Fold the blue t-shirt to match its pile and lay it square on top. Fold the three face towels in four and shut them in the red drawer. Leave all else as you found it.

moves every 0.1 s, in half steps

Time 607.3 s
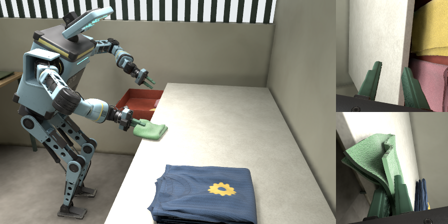C524 R468675597593528476527404493010e386620550 L476667739580550466454587520033e392613817

R512500565500506500500e552520544
R512498565500506500500e550518548
R510500565500506500500e547520551
R512498563500506500500e545520553
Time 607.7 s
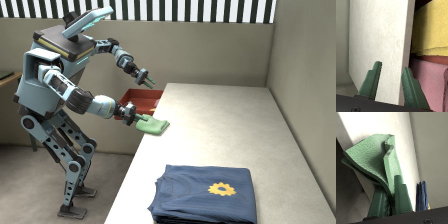C524 R471675611592528471527404492010e397624560 L476666739580550466454587520033e392612817

R510500561500506500500e541520553
R510498561e537518554
R510500559500504500500e533516552
R509502555500506500500e531518553
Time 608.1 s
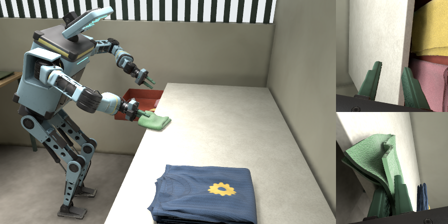C524 R473675623591528469527404491010e405628572 L476667739580550466454587520033e392613817

R509498551502506498500e526514549
R508500547
R508498543500504500500
R507500539
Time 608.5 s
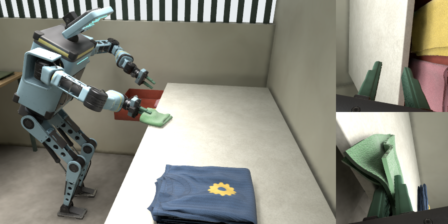C524 R474675633590527465526404490010e410631582 L476666739580550466454587520033e392613817

R507500537500504500500
R506500533
R506500531502502500500
R504500528502502500500
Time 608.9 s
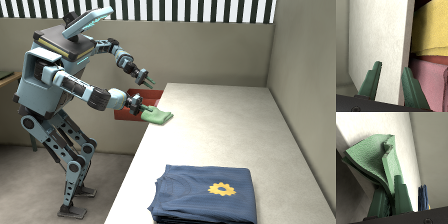C524 R476675641589528463526404490010e413633590 L476667739580550466454587520033e392613817

R504500528
R503500524500502500500e510500529
R502500516
hold
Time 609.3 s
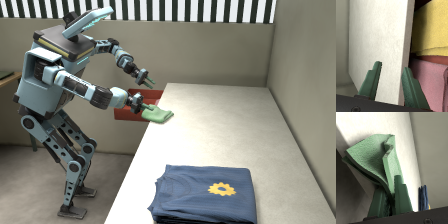C524 R476675646588528462526404489010e414633595 L476667739580550466454587520033e392613817

hold
hold
B500500505
B500500518
B500500536
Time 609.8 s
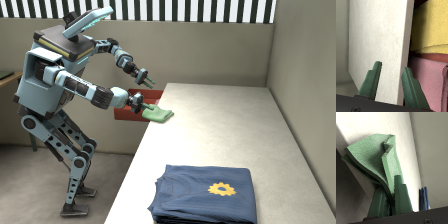C524 R477675649589528464526404490010e416633597 L475667742580550468454587519033e389613819

B500500552
B500500560
B500500559
B500500550
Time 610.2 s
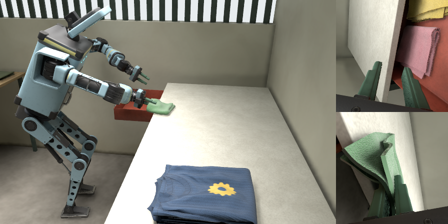C524 R481675674594528480527404494010e429633612 L462667765585550482451587511033e366613826

B500500536
L500500500 B500500518
hold
hold
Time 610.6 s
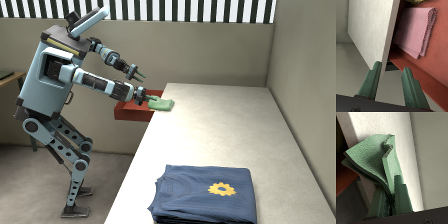C524 R481675685595528486528404496010e434633619 L456666774586550488451587507033e355613828

hold
hold
hold
R503500508
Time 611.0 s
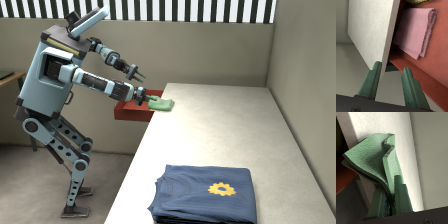C524 R481675684595528486528404496010e434633619 L457667774586550487451587508033e356613828

R504500519
R503500525
R505500525
R507500527
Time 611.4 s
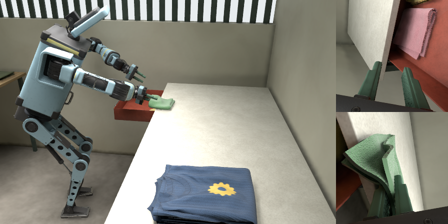C524 R482675689595528486528404496010e434634623 L457666774586550487451587508033e356613828

R506502529500500502500
R505502535
R507500539
R507500541
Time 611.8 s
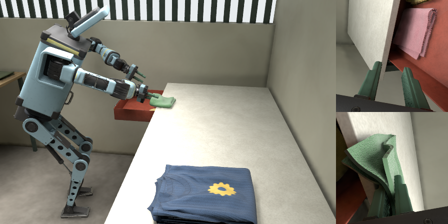C524 R483675696595529486528404496010e433635630 L457666774586550487451587508033e356613828

R506502545e494498544
R506502549e494496548
R507500551500500502500
R507500555
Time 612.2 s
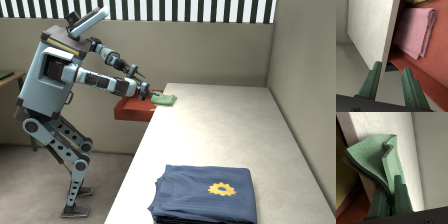C524 R485676708594529485529404496010e431635641 L457667774586550487450587508033e356613828

R507500557502498502500
R505502557
R505502555500500502500
R501502555500500502500
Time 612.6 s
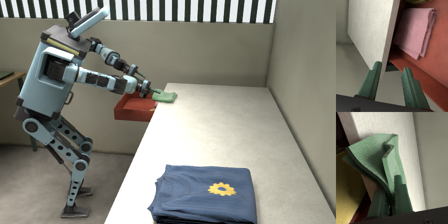C524 R486676720594531485530405495010e427636653 L457666774586550487450587508033e356613828

R495506550499498504500
R483516536501498506500
R475524525501500508500
R470528514502500512500e490504513
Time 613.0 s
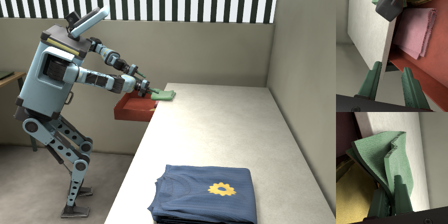C524 R483679727593534486534406495009e422637661 L457666774586550487451587508033e356613828

R469530506502500514500
R473530503502500516500
R477530503502500516500
R479526503502500516500
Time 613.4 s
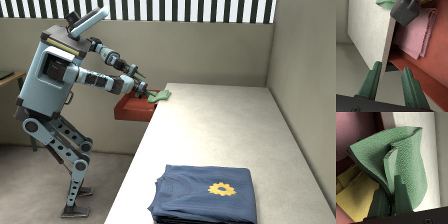C524 R476686728588545487545411493009e420639662 L457667774586550487451587508033e356613828

R482524502502500514500
R484522502502500512500
R486520502503500510500
R492512501
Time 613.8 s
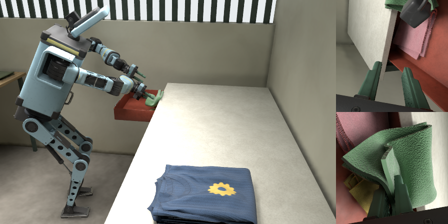C524 R473690729584552487552415492009e420641661 L457667774586550487451587508033e356613828

R498504500499500504500
hold
hold
hold
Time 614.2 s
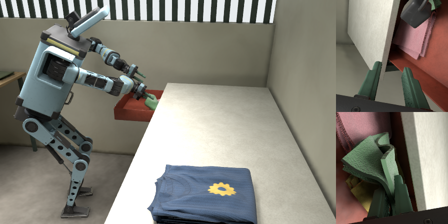C524 R473691728584553487552415492009e420641661 L457666774586550487451587508033e356613828

hold
hold
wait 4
R492502501501500506500
R484504502503500510500
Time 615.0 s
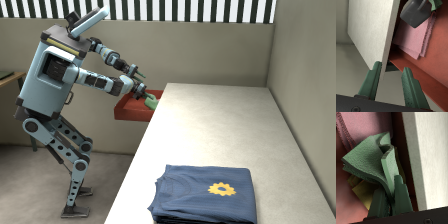C524 R472691729583555487554416492009e420641661 L457667774586550487451587508033e356613828

R479504503502500512500
R475506505502500514500
R467508504502500518500
R463510503503500521500
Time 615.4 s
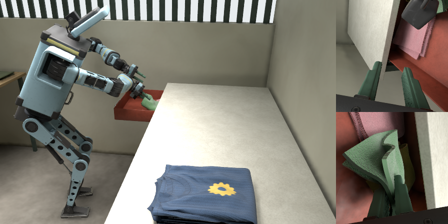C524 R467692729577563488562422491009e420642660 L457667774586550487451587508033e356613828

R461510505503500525500
R459512505505500527500
R459512507505500527500e501502496
R461514505505500527500
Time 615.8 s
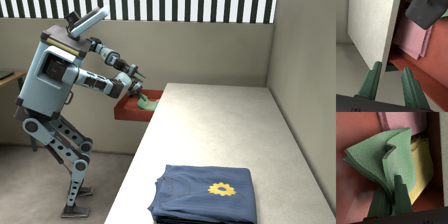C524 R457694731563577491576436488009e420643659 L457666774586550487451587508033e356613828

R465512505503500525500
R469512504503500521500
R475508505504500519500
R482506502502500514500
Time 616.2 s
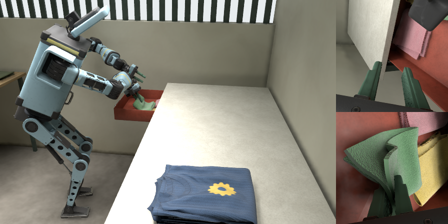C524 R451697732551586493585449487009e419645658 L457667774586550487451587508033e356613828

R490504501501500508500
hold
hold
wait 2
R498500500
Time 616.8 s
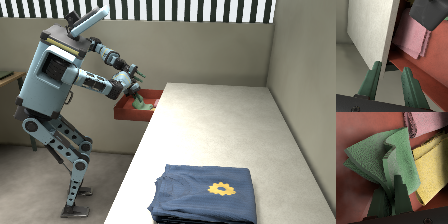C524 R450697732549587493586450487009e419645658 L457666774586550487451587508033e356613828

R498502502
hold
hold
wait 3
R494504497501500504500
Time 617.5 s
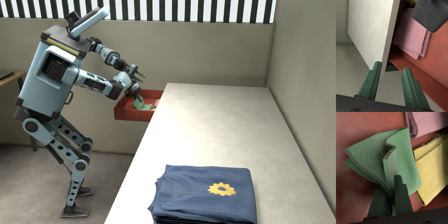C524 R450697732549587493586450487009e419645658 L457666774586550487451587508033e356613828

R488508496501500508500
R484510496500500512500
R483512494502500514500
R481516491504500517500
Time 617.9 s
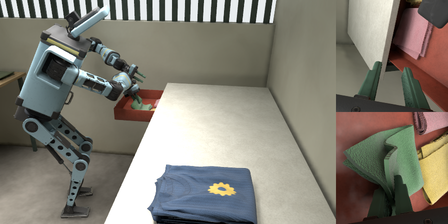C524 R447699731543590494589457487009e418647657 L457666774586550487451587508033e356613828

R481518489502500518500
R481520487502500514500
R482518485502500512500
R484518486501500510500
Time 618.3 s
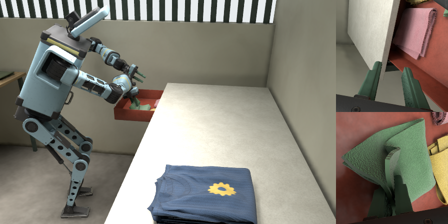C524 R443703728533594496593466486009e418650653 L457667774586550487451587508033e356613828

R488516486501500508500
R491512489501500506500
R493508491501502506500
hold
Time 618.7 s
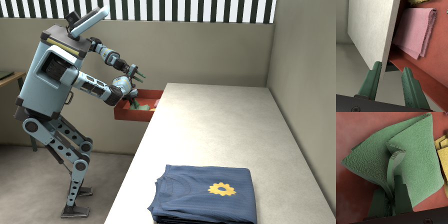C524 R441706726529596496594471486009e418652651 L457666774586550487451587508033e356613828

R498502500500500502500
hold
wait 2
R500500500500500500540
R498498500500500500540
